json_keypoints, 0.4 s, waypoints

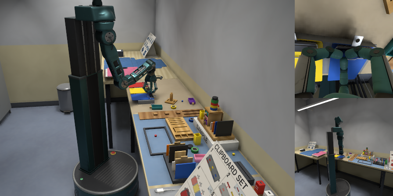R 209 343 848, 8 -18 -98, 38 -91 19, 7, tips 0 -12 136, 11 6 137, -10 6 136. Base. Camera 1091 -1169 1569, -47 79 -40, 86 52 1
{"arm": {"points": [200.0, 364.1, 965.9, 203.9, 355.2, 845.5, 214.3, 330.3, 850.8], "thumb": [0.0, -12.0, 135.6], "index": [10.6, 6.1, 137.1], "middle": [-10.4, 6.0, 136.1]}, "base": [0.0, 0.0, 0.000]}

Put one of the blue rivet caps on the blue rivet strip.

{"arm": {"points": [199.8, 363.8, 963.1, 205.2, 351.5, 843.4, 212.8, 333.4, 847.3], "thumb": [0.0, -6.2, 131.7], "index": [2.1, 1.8, 130.5], "middle": [-1.5, -0.9, 128.2]}}
